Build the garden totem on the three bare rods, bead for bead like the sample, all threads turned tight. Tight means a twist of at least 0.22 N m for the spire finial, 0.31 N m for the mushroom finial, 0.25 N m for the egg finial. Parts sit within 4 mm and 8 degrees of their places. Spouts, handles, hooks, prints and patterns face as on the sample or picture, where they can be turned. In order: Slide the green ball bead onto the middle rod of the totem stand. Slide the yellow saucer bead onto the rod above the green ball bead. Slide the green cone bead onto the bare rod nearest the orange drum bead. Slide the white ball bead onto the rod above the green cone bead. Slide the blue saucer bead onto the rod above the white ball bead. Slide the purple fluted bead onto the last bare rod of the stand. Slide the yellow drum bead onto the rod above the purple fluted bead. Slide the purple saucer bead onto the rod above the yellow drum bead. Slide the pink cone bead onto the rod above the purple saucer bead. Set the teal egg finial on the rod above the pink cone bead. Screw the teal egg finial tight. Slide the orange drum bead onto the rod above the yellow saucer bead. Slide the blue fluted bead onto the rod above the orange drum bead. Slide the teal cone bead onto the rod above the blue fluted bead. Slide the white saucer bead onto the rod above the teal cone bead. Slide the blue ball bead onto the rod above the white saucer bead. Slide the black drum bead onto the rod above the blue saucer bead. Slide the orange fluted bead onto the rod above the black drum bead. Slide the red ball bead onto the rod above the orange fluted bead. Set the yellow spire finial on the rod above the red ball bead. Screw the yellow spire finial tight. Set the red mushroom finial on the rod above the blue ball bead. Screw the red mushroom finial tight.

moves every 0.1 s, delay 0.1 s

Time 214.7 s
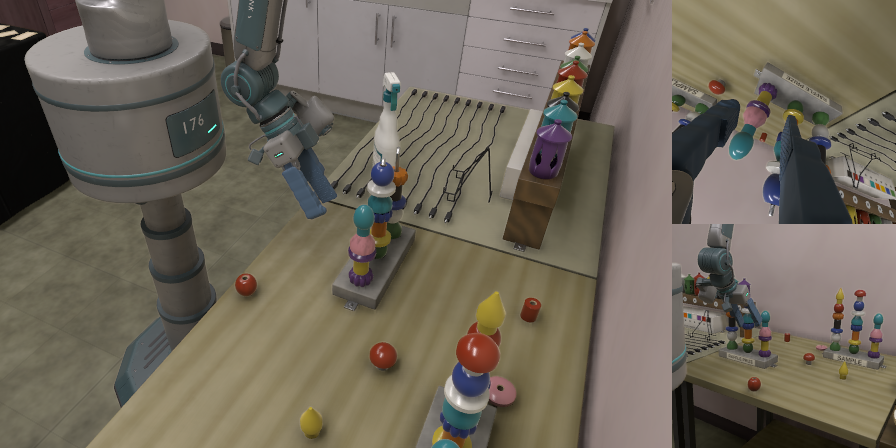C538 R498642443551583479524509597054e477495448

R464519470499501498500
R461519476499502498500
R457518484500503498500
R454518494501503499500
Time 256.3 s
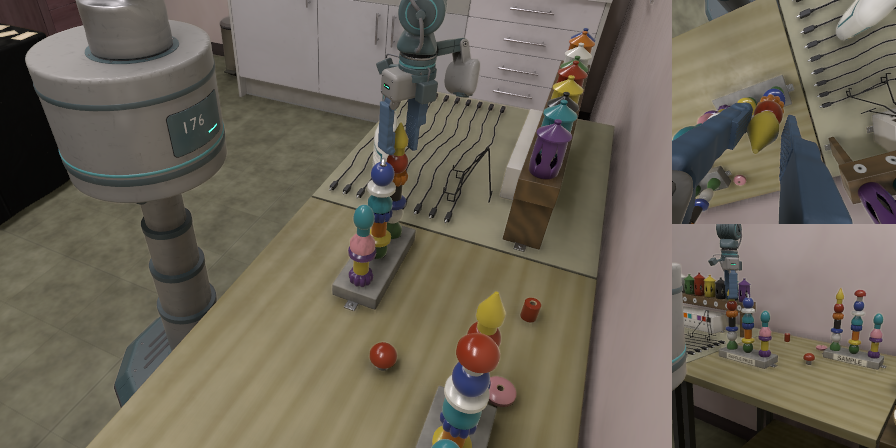C538 R537624468500600500583500555040e483482480

R490498504500445500500
R489498502501445500500
R489498500501446500500
R489499498500446500500
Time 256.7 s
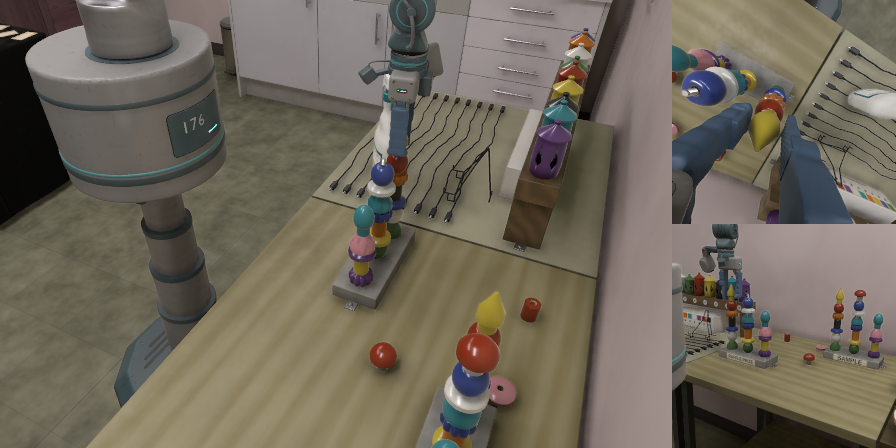C538 R534624470500600500516500599040e482480481

R490499497500445500500
R491499495500445500500
R492499493500446500500
R493498492500446500500
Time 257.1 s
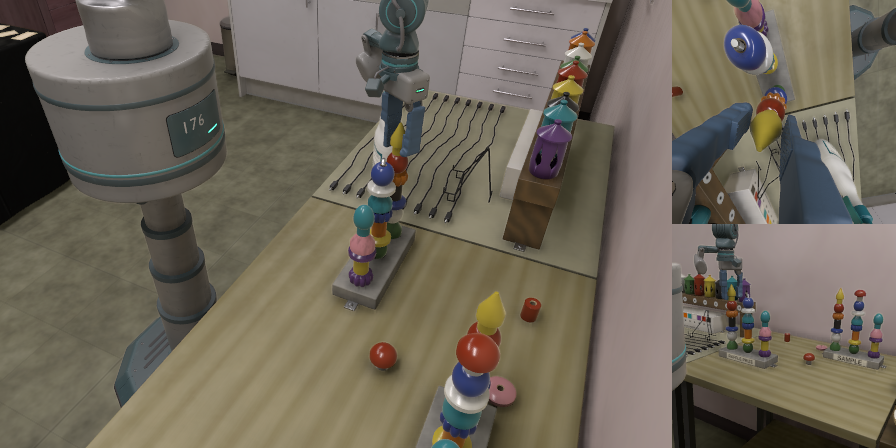C538 R530624469500600500439500579040e480479480

R495498492500446500500
R496499491499445500500
R498499490499445500500
R500499491500446500500
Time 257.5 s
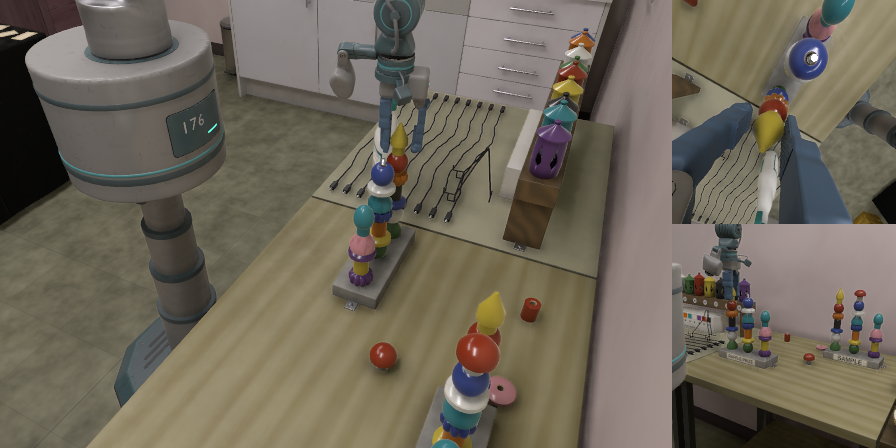C538 R528624465500600500400500510040e479478478

R503499491500446500500
R504499492500447500500
R504498494499454500500
R503499497499465500460
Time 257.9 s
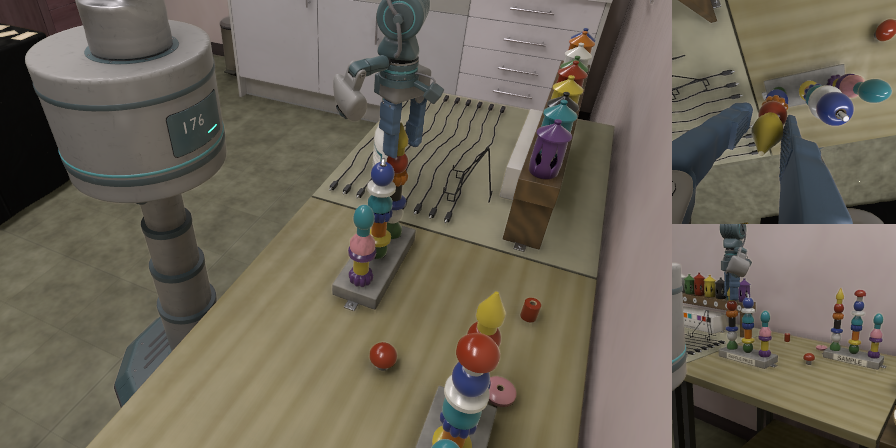C538 R530624461500600501424500435040e480480475

R502499500500480500500
R501499501
hold
hold
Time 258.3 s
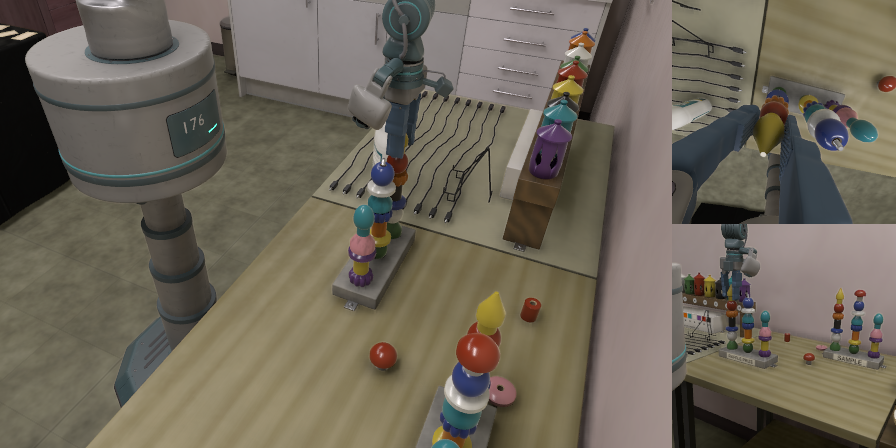C538 R531624461499600500451500413031e480480475

hold
hold
R497499501500513499500
R496499502501527499500
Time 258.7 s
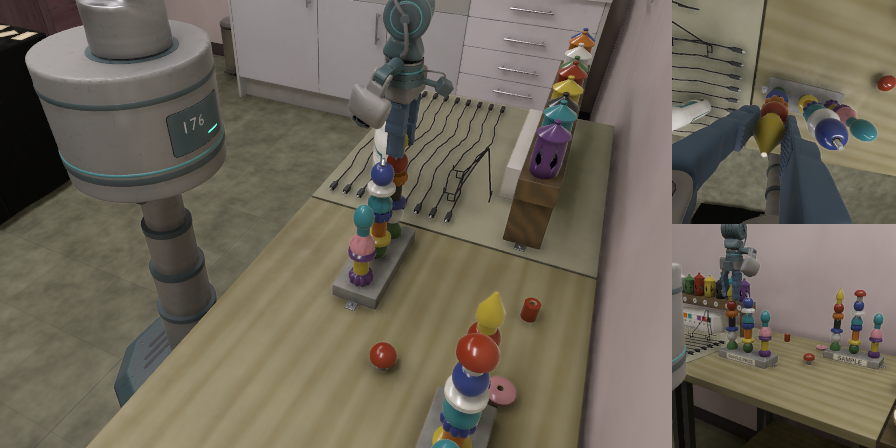C538 R531624461499600499450499413030e480480476

R494499504501540499500
R494500506501550499500
R495500508501554499500
R496500509501553499500
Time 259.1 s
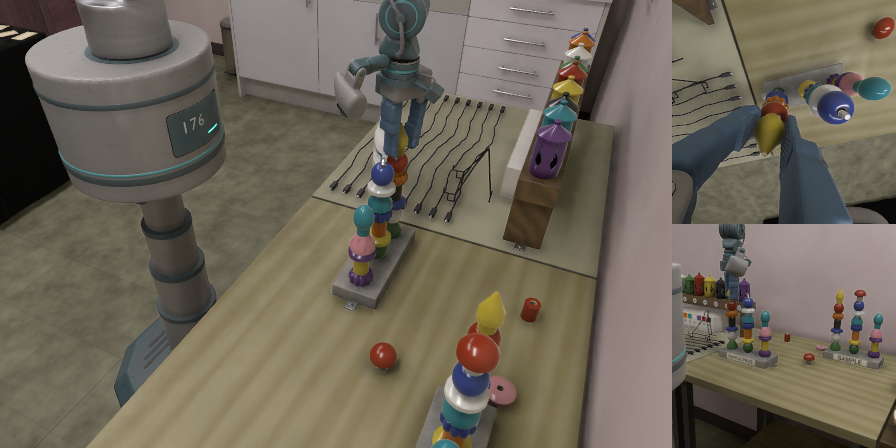C538 R529624462500600499412499453030e480479477

R498499508501545499500
R499499507501537499500
R500499507501531499500
R500499506501528499500
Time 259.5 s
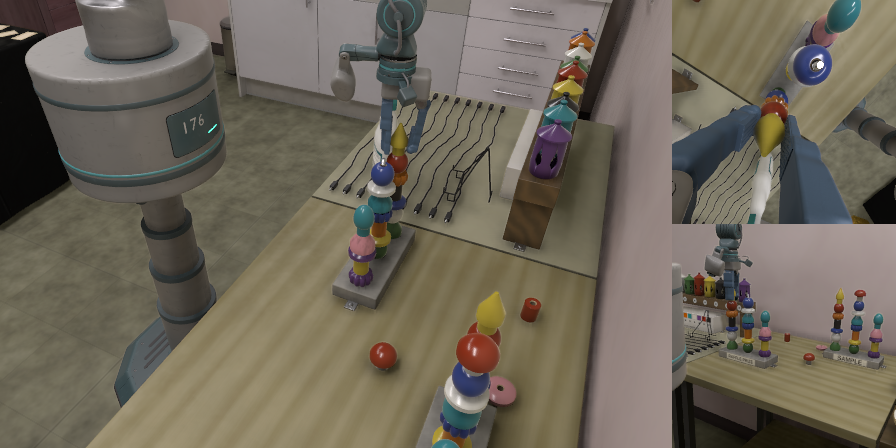C538 R529624465499600499402499520030e480479478

R501499506500526499500
R501499506500526499500
R502499506500526499500
R502499506500526499500
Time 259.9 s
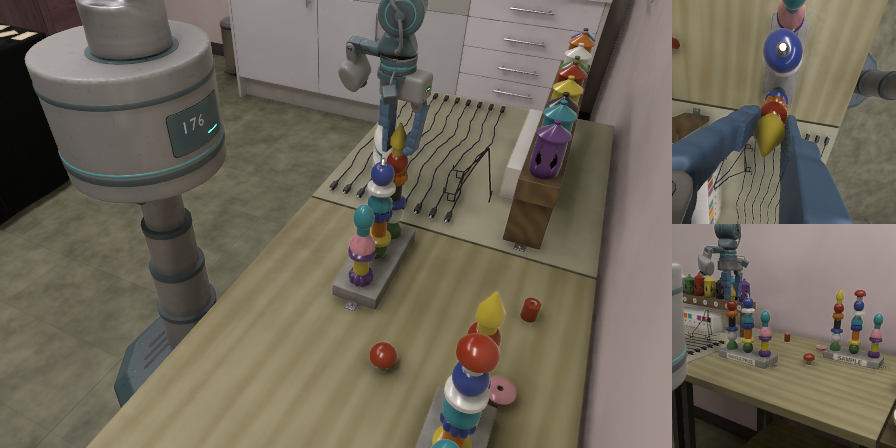C538 R529624467499600500419499558030e480479479

R503499505500526499500
R503499505500524499500
R502499504499515499500
hold
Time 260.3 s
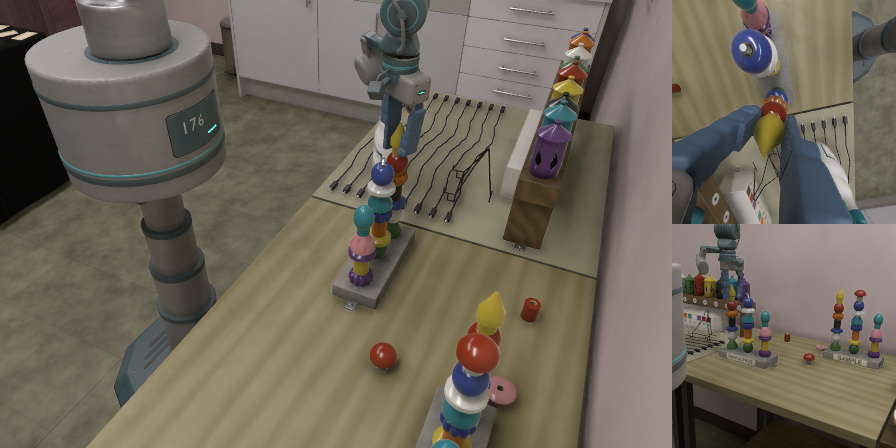C538 R530624468499600501447499585030e481480479

hold
hold
R502499503500511499500
R504499504500526499500
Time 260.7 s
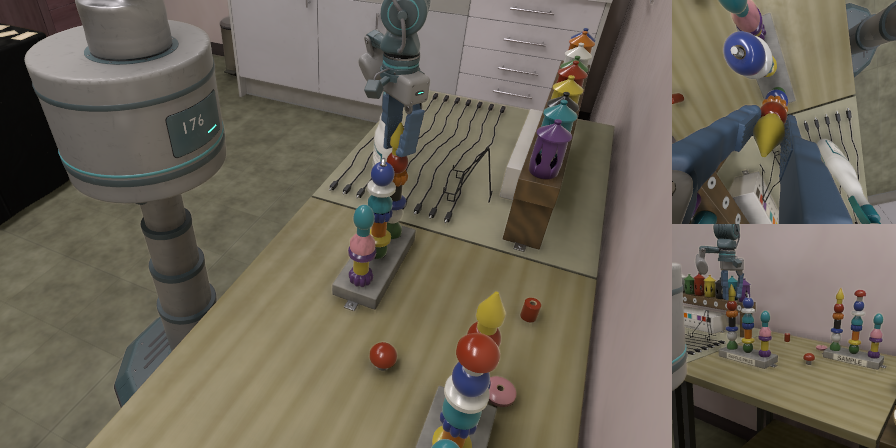C538 R531624468499600500451499587030e481480480

R506500503499539499500
R507500502499548499500
R508500501499553499500
R509500499500554499500
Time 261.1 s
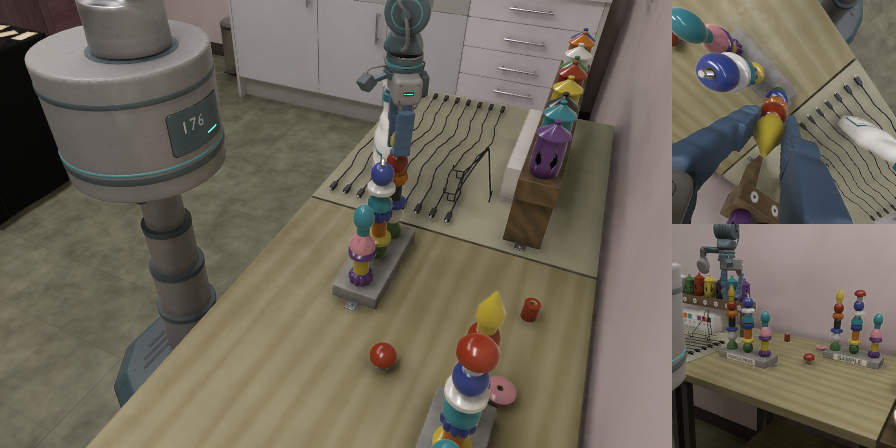C538 R533624469499600500504500600030e481480480

R509500497500554499500
R508500496499554500500
R507500494499554500500
R506500493499553500500
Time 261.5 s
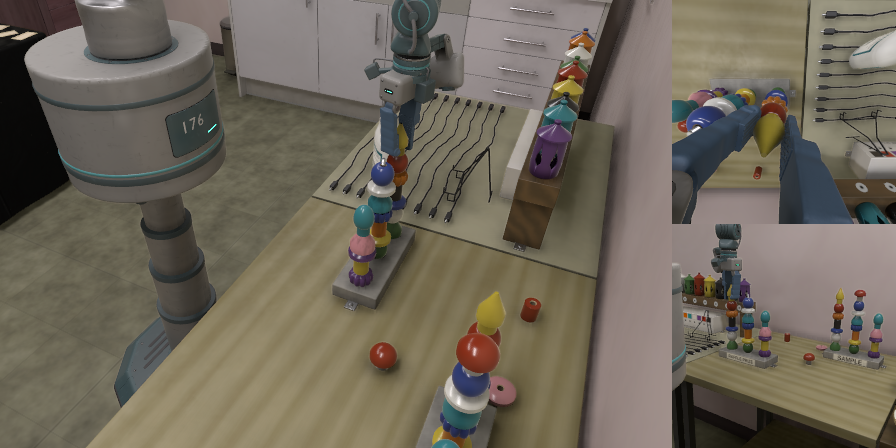C538 R536624468500600501575500566030e483482479

R504500493499545499500
R503499494500537499500
R502499495500532499500
R501499496500530499500
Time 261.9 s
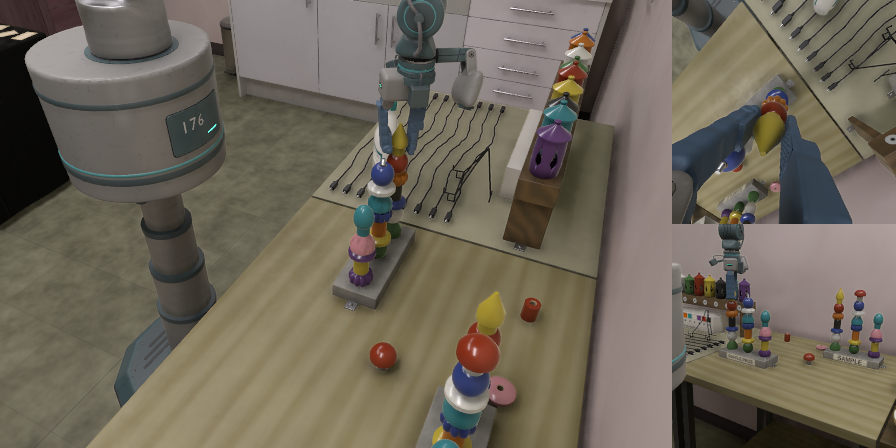C538 R537625465499600500600501506030e483483478

R501499497500529499500
R501499497500530499500
R501498497500530499500
R501498497500529499500
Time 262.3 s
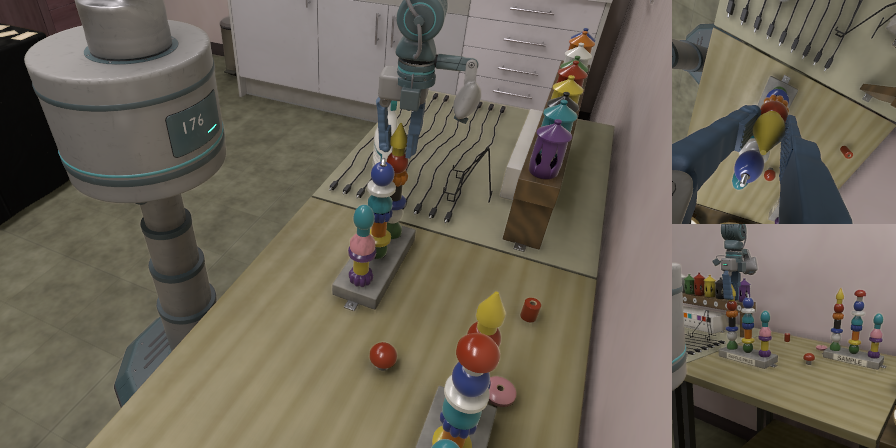C538 R536625463499600500594501466030e483483477

R501498497499529499500
R501498498499528499500
R501498498500519499500
hold
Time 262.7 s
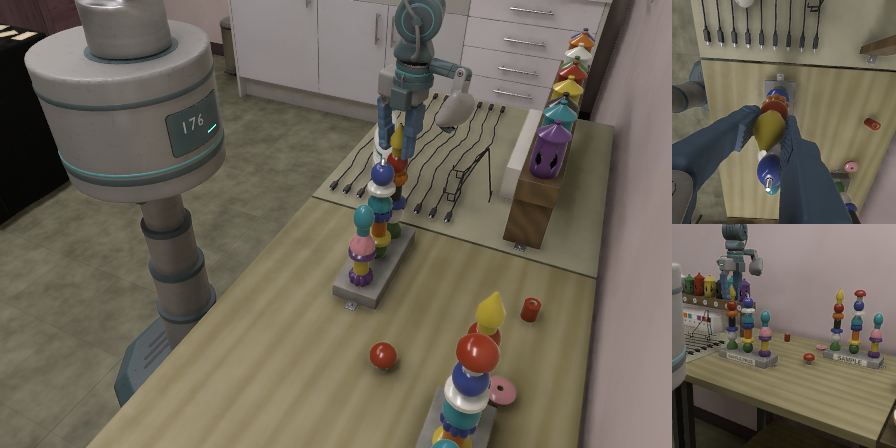C538 R535625461499600500574501433030e483483476

hold
hold
R504497500500502499511
hold
hold
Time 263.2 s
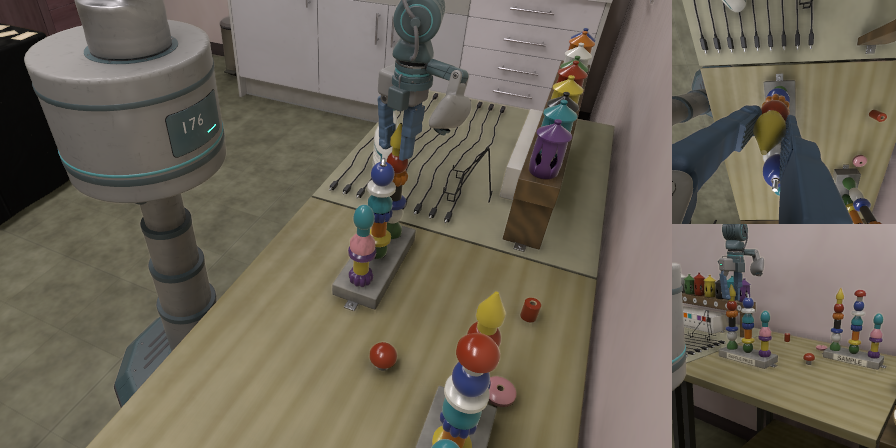C538 R535625461499600500570501429029e482483476

hold
hold
R497498501500501499500
hold
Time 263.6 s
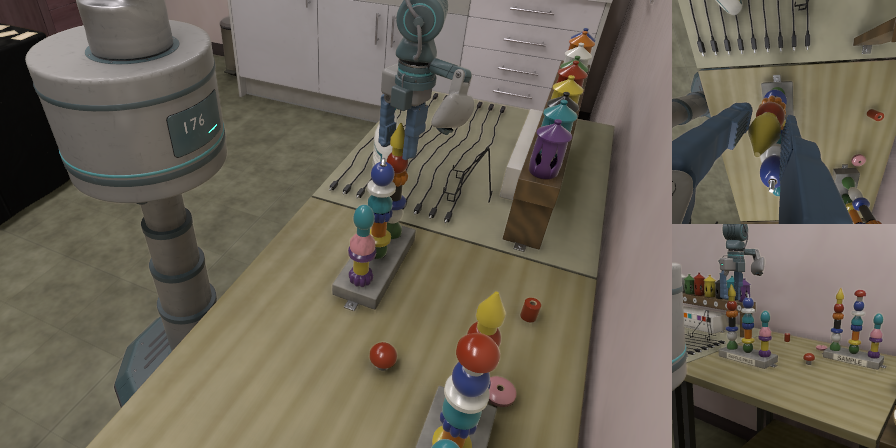C538 R537624461500600500569500428040e482483476

R499499500
hold
hold
R498499500
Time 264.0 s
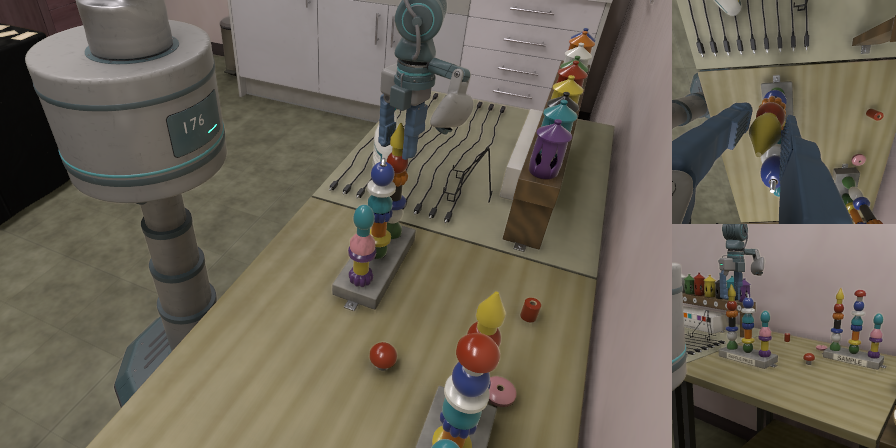C538 R537625461500600500569500428040e482483476

hold
hold
R498498500
hold
R498499500
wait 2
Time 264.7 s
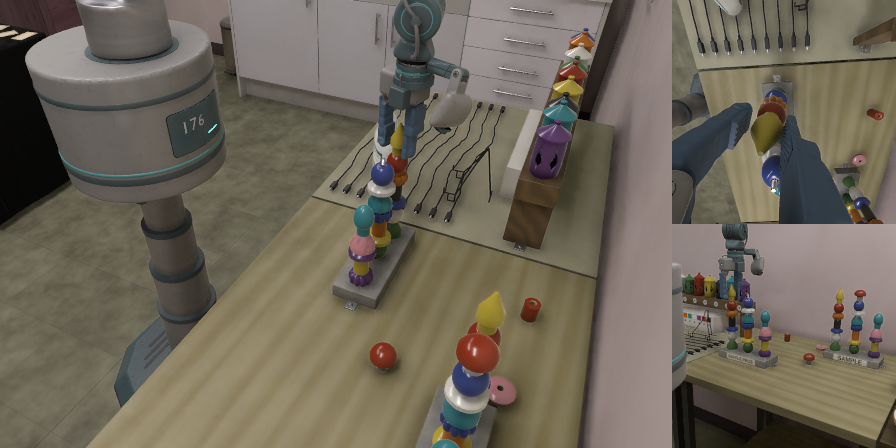C538 R536625461500600500569500428040e482483476

R501498501500487500500
R503498502500473500500
R503499505500460500500
R502499508500451500500
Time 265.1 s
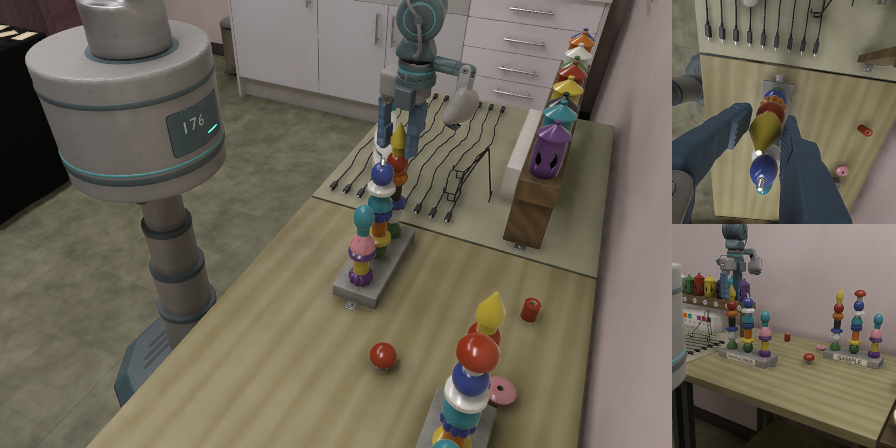C538 R537624462500600500586500449040e482483476

R501499509500446500500
R499498509500445500500
R496499509500445500500
R494498509500445499500
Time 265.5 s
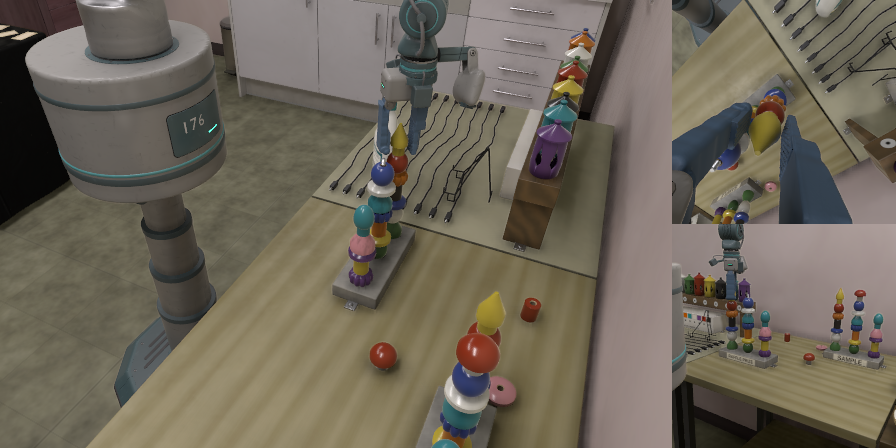C538 R538624466500600500597501526040e483483479

R493499507501445500500
R491498505501445500500
R490499504500446500500
R490499503500446500500
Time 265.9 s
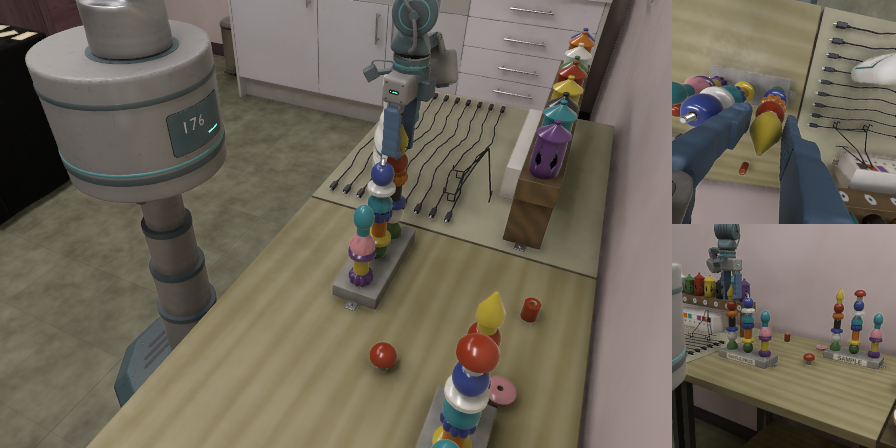C538 R535625469500600500546500589040e482482480

R490498501500445500500
R489498498500445500500
R489499496500445500500
R490499495500445500500
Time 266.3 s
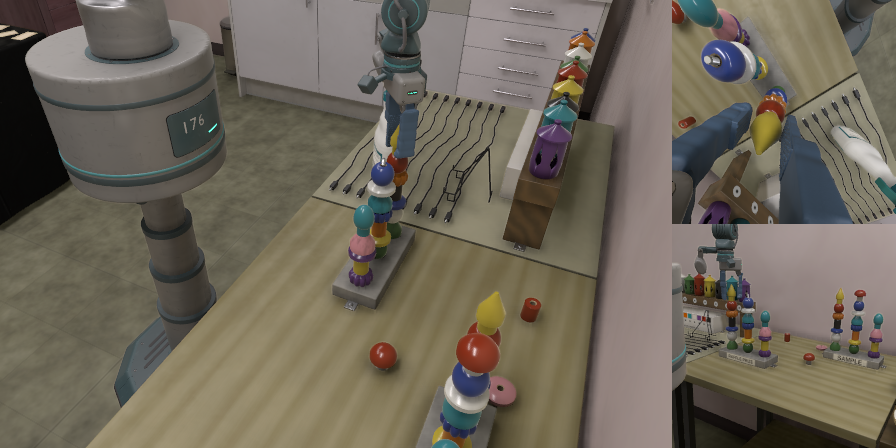C538 R531624469500600500466500594040e481480480

R492499493500445500500
R493498492500445501500
R495498491500445501500
R497499491500446500500
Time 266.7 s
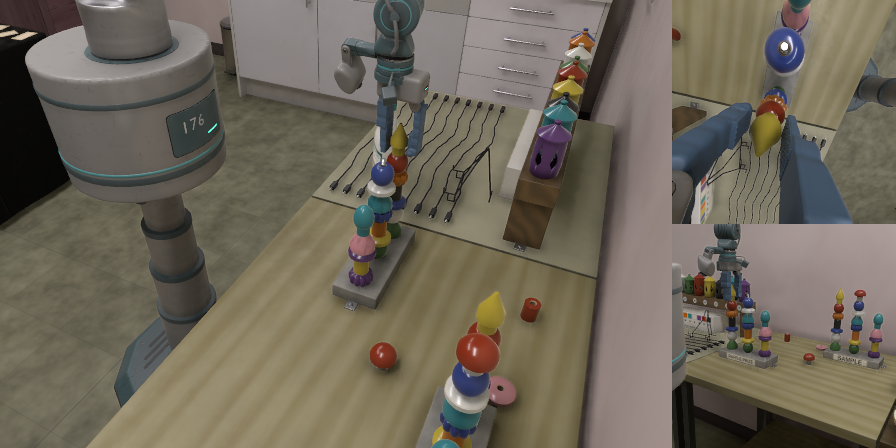C538 R528624466500600500408500539040e480479479

R498499491500446500500
R500499491500445500500
R503499491500445500500
R505499492499446499500
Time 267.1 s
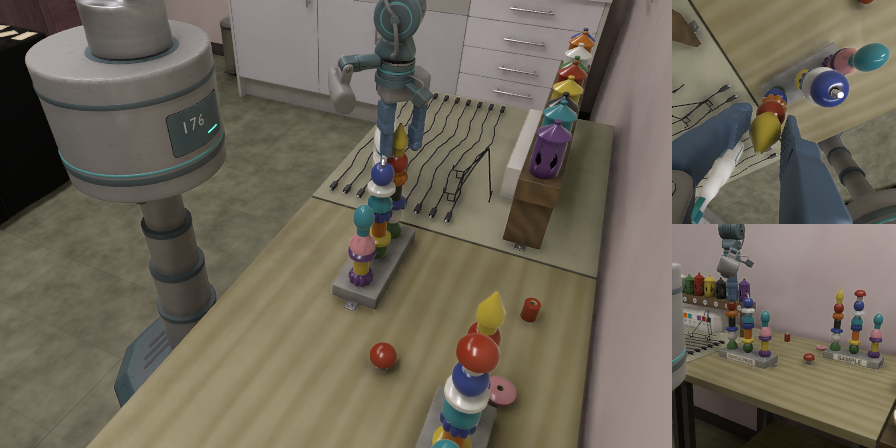C538 R528625462499600501409500459040e479479476

R504499494499454499500
R503499497500465500460
R502499499500481500500
R501499501500493500500
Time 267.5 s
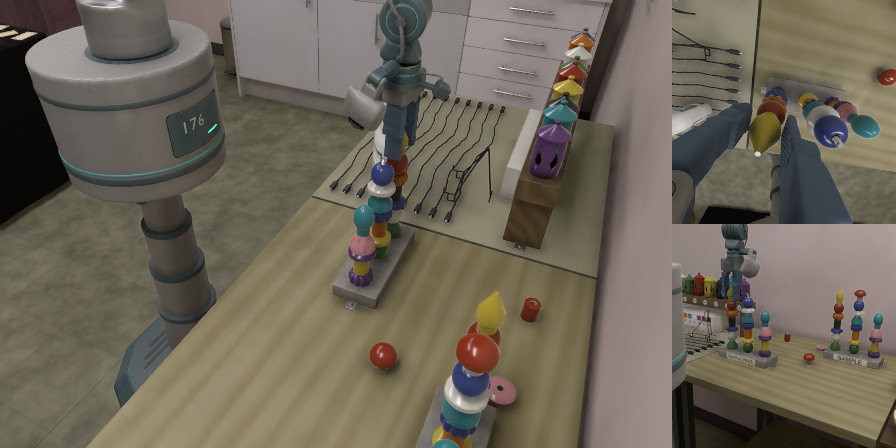C538 R531625460500600500449500414040e480480475

hold
hold
hold
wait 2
R496498500500513499500
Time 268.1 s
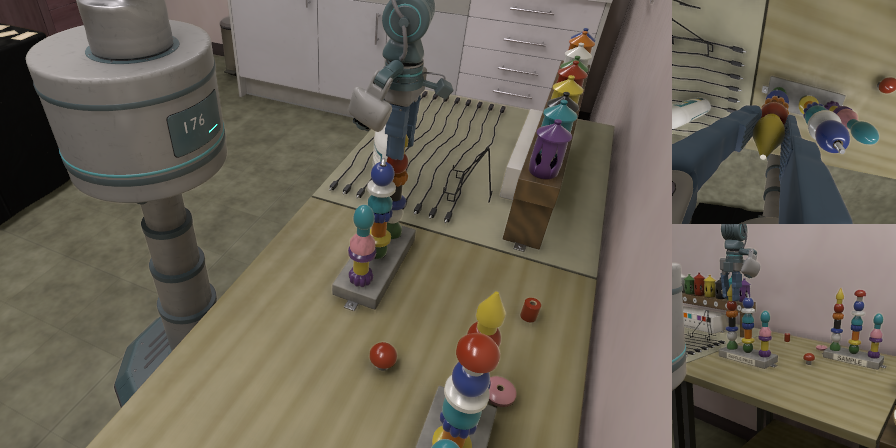C538 R531625461500600500452500413029e480481475

R494498501500527499500
R493499503500542500500
R494499505500552501500
R495499506500557500500
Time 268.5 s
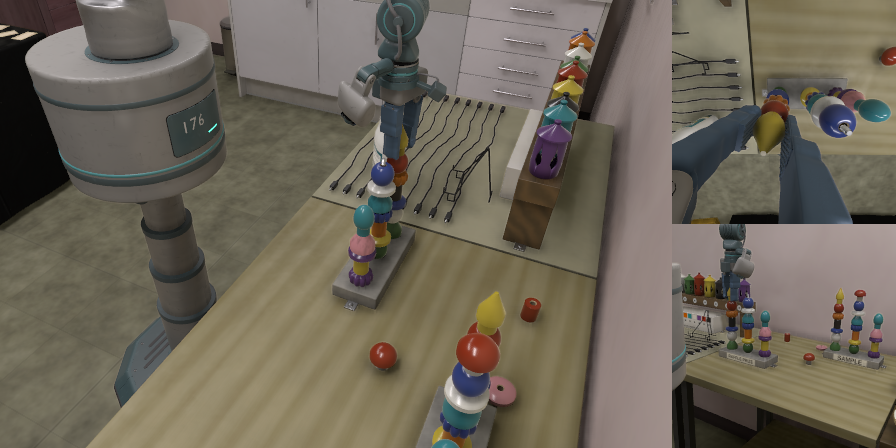C538 R530625462500600500426500433030e480480476

R496499506500558500500
R497499508500558500500
R499499507500557500500
R500498507500557500500
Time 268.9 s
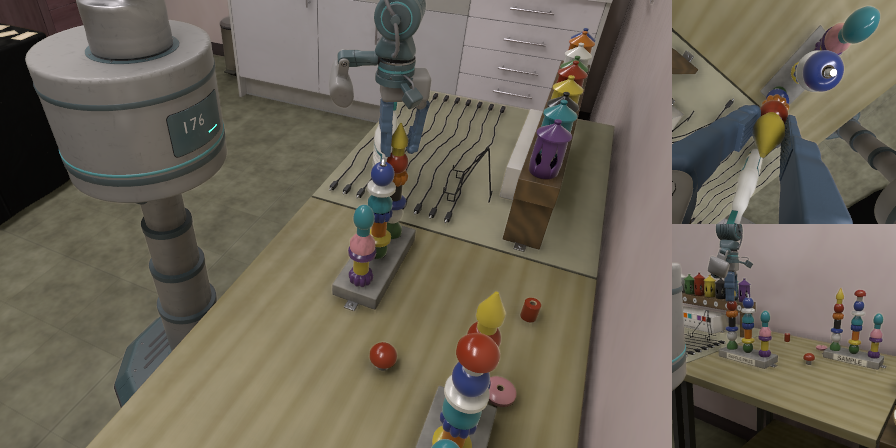C538 R529625465500600500400500508030e480479478

R501498506501557500500
R502498506501557500500
R504498505500557500500
R505498504500557500500
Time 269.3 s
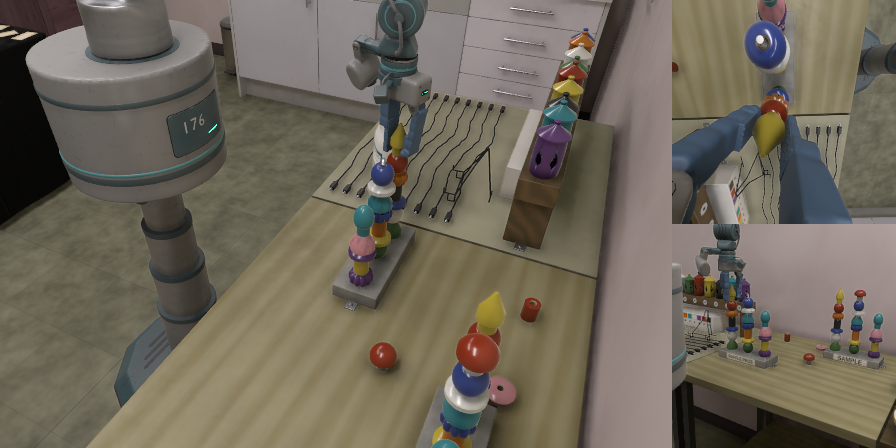C538 R530625468500600500437500578030e481480479

R505498503500555500500
R504498502500548500500
R502498501500539500500
R501498501500533500500
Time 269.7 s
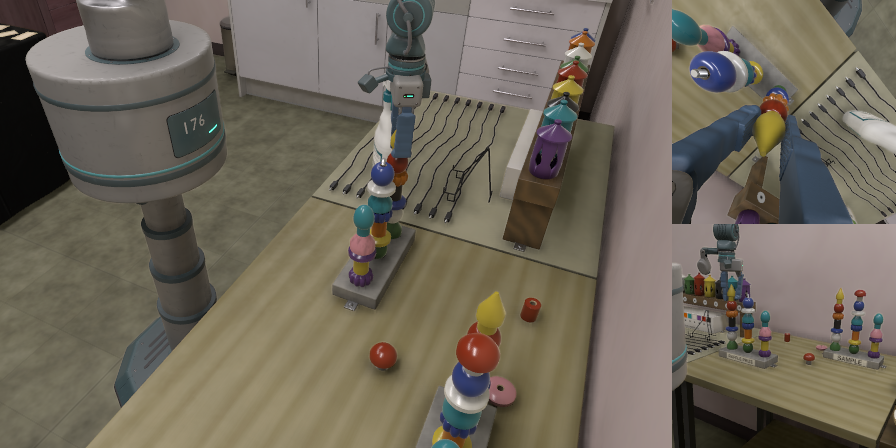C538 R534625469500600500508500600030e482481480

R500498501500531500500
R501498501501530500500
R501498501501529501500
R501498501500529500500
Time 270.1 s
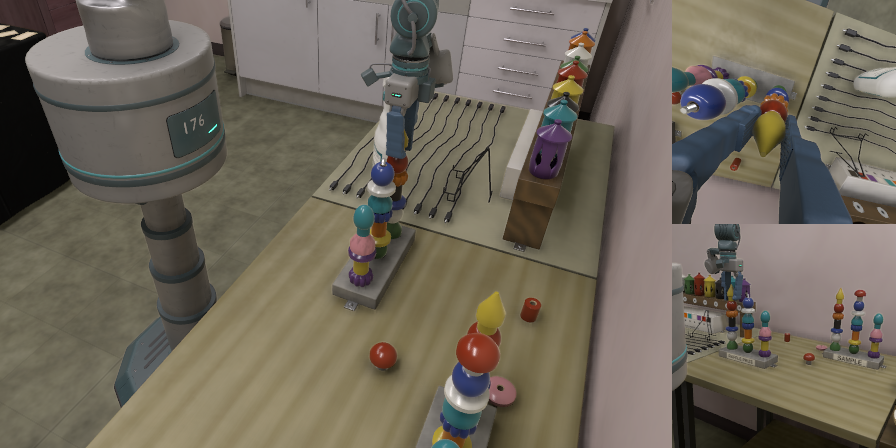C538 R535625468500600500549500587030e482482480

R503498500500529500500
R502498500501529500500
R501498500501528500500
R501498501500518500500
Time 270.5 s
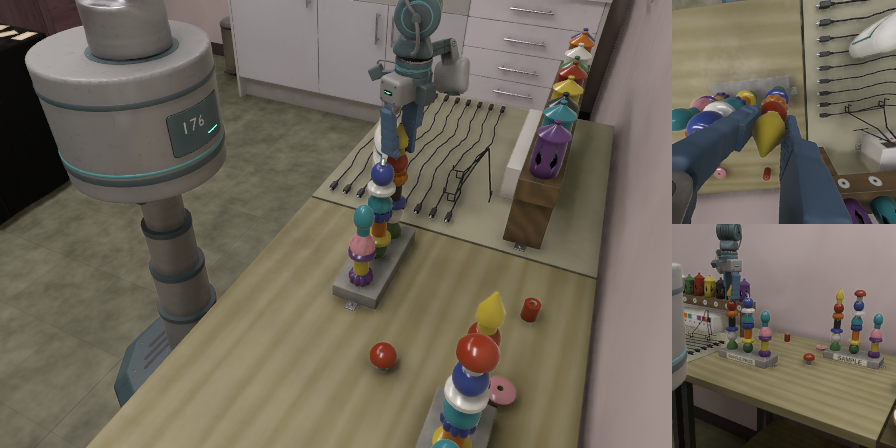C538 R536625467500600500579500561030e483483479

R501498501500508500500
hold
hold
R501498501500514499500
